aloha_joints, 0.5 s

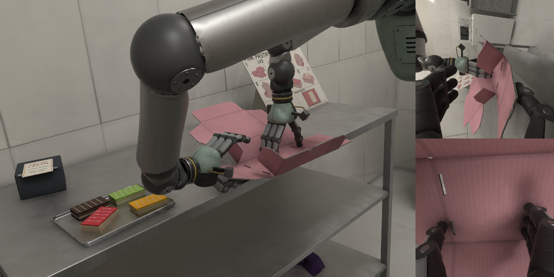R joints 88 14 -110 92 -69 -3 79, 496 -39 818, 0 0 -100, 3 100 0, 124, tips 0 -72 145, 23 70 147, 0 70 147, -23 70 147. L joints 62 71 -110 93 2 60 46, 431 227 878, 4 -98 -18, -1 18 -98, 90, tips 0 55 145, 23 -53 147, 0 -53 147, -23 -53 147. Torso joints 738. Base. Camera -222 851 1214, 74 -61 -29, -66 -75 -10
[1.083, 1.244, -1.914, 1.632, 0.027, 1.043, 0.796, 0.72, 0.000, 0.055, 0.145, 0.023, -0.053, 0.147, 0.000, -0.053, 0.147, -0.023, -0.053, 0.147, 1.533, 0.250, -1.917, 1.602, -1.211, -0.050, 1.379, 0.98, 0.000, -0.072, 0.145, 0.023, 0.070, 0.147, 0.000, 0.070, 0.147, -0.023, 0.070, 0.147, 0.738, 0.000, 0.000, 0.000]

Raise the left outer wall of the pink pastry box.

[1.242, 1.280, -1.919, 1.840, -0.030, 0.889, 0.896, 0.71, 0.000, 0.054, 0.145, 0.023, -0.053, 0.147, 0.000, -0.053, 0.147, -0.023, -0.053, 0.147, 1.526, 0.237, -1.928, 1.590, -1.214, -0.054, 1.376, 0.97, 0.000, -0.071, 0.145, 0.023, 0.068, 0.148, 0.000, 0.069, 0.147, -0.023, 0.069, 0.147, 0.737, 0.000, 0.000, 0.000]
